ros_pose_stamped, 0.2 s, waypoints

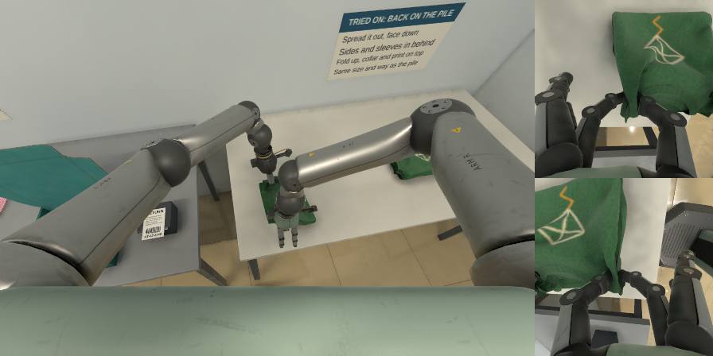R 408 -55 115, 13 2 -99, -97 -21 -13, 1, tips 0 -22 144, 23 83 143, 0 -3 143, -23 78 145. L 585 -14 119, -5 -16 -99, -98 -20 8, 2, tips 0 20 144, 23 -78 145, 0 1 144, -23 -87 141. Base. Head 0 57. Camera 126 -1 845, 54 0 -84, 0 -100 0
right_pose: {position: {x: 0.4085, y: -0.0549, z: 0.1154}, orientation: {x: -0.775, y: 0.629, z: -0.045, w: 0.049}}
right_gripper: {position: 0.0013}
right_thumb: {thumb_x: 0.0000, thumb_y: -0.0216, thumb_z: 0.1437}
right_index: {index_x: 0.0230, index_y: 0.0834, index_z: 0.1434}
right_middle: {middle_x: 0.0000, middle_y: -0.0026, middle_z: 0.1435}
right_ring: {ring_x: -0.0230, ring_y: 0.0777, ring_z: 0.1448}
left_pose: {position: {x: 0.5847, y: -0.0139, z: 0.1195}, orientation: {x: 0.773, y: -0.629, z: 0.029, w: 0.077}}
left_gripper: {position: 0.0018}
left_thumb: {thumb_x: 0.0000, thumb_y: 0.0203, thumb_z: 0.1438}
left_index: {index_x: 0.0230, index_y: -0.0777, index_z: 0.1450}
left_middle: {middle_x: 0.0000, middle_y: 0.0008, middle_z: 0.1444}
left_ring: {ring_x: -0.0230, ring_y: -0.0872, ring_z: 0.1413}
base: {forward: 0.0000, left: 0.0000, turn_left: 0.000}
head: {pan: -0.001, tilt: 1.000}

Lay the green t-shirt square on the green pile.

right_pose: {position: {x: 0.4105, y: -0.0631, z: 0.1358}, orientation: {x: -0.775, y: 0.629, z: -0.045, w: 0.048}}
right_gripper: {position: 0.0000}
right_thumb: {thumb_x: 0.0000, thumb_y: 0.0052, thumb_z: 0.1312}
right_index: {index_x: 0.0230, index_y: 0.0882, index_z: 0.1399}
right_middle: {middle_x: 0.0000, middle_y: -0.0346, middle_z: 0.1174}
left_pose: {position: {x: 0.5862, y: -0.0219, z: 0.1400}, orientation: {x: 0.773, y: -0.629, z: 0.028, w: 0.078}}
left_gripper: {position: 0.0000}
left_thumb: {thumb_x: 0.0000, thumb_y: -0.0063, thumb_z: 0.1305}
left_index: {index_x: 0.0230, index_y: -0.0785, index_z: 0.1449}
left_middle: {middle_x: 0.0000, middle_y: 0.0348, middle_z: 0.1174}
left_ring: {ring_x: -0.0230, ring_y: -0.0886, ring_z: 0.1406}
base: {forward: -0.0001, left: 0.0002, turn_left: 0.000}
